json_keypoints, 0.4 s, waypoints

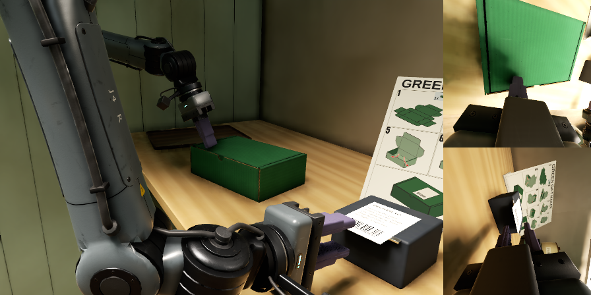R 314 -458 86, 98 13 -16, 16 2 99, 30. L 362 17 96, 25 -33 -91, 6 -93 35, 0. Base. Camera -12 -736 322, 46 85 -28, 88 -48 0
{"right": {"points": [196.3, -473.5, 105.8, 309.5, -458.1, 61.3, 317.7, -457.1, 110.7]}, "left": {"points": [332.1, 56.6, 205.8, 362.2, 8.1, 99.8, 360.9, 26.8, 92.7]}, "base": [0.0, 0.0, 0.000]}

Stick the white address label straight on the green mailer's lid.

{"right": {"points": [222.2, -470.7, 100.5, 335.4, -455.4, 56.0, 343.6, -454.4, 105.3]}, "left": {"points": [333.3, 57.2, 200.8, 363.6, 8.7, 94.8, 362.3, 27.5, 87.7]}}
